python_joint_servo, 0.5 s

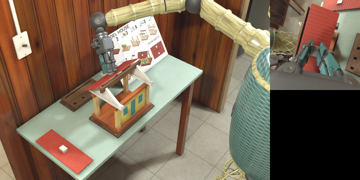R joints 99 34 76 75 138 87 -32, 807 -105 255, -43 45 -78, 79 -23 -57, 23. Torso joints 666. Camera 168 1061 1302, 30 -68 -67, -92 -40 0
arm.servo_j([1.720, 0.599, 1.320, 1.315, 2.412, 1.517, -0.562])
arm.gripper.move(0.023)
torso.move(0.666)

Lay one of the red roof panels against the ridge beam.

arm.servo_j([1.712, 0.605, 1.316, 1.331, 2.407, 1.501, -0.561])
arm.gripper.move(0.000)
